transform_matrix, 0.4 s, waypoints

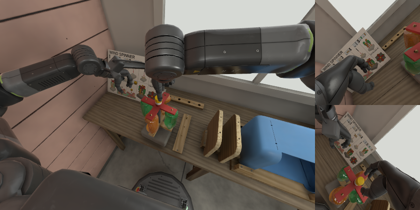R 379 98 1071, 1 -3 -100, 97 23 0, 38, tips 14 20 125, 24 72 125, 5 72 126, -10 42 58, -22 41 52. L 454 299 981, 0 0 -100, -97 26 0, 36, tips 15 -21 124, 24 -73 126, 6 -72 125, -10 -40 66, -21 -39 60. Base. Head 16 48. Camera 92 25 1366, 60 18 -78, 27 -96 -1
right matrix: -0.230 0.973 0.009 0.379 0.973 0.230 -0.031 0.098 -0.032 0.002 -0.999 1.071; gripper: 0.038; thumb: 0.014 0.020 0.125; index: 0.024 0.072 0.125; middle: 0.005 0.072 0.126; ring: -0.010 0.042 0.058; little: -0.022 0.041 0.052
left matrix: -0.261 -0.965 -0.001 0.454 -0.965 0.261 0.000 0.299 0.000 0.001 -1.000 0.981; gripper: 0.036; thumb: 0.015 -0.021 0.124; index: 0.024 -0.073 0.126; middle: 0.006 -0.072 0.125; ring: -0.010 -0.040 0.066; little: -0.021 -0.039 0.060
base: 0.000 0.000 0.000
head: 0.272 0.842

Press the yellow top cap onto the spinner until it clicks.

right matrix: -0.230 0.973 0.009 0.357 0.973 0.230 -0.032 0.024 -0.033 0.001 -0.999 1.103; gripper: 0.041; thumb: 0.015 0.018 0.125; index: 0.023 0.074 0.125; middle: 0.005 0.074 0.126; ring: -0.010 0.042 0.063; little: -0.021 0.039 0.059
left matrix: -0.261 -0.965 -0.001 0.454 -0.965 0.261 0.001 0.298 0.000 0.001 -1.000 0.982; ring: -0.010 -0.040 0.065
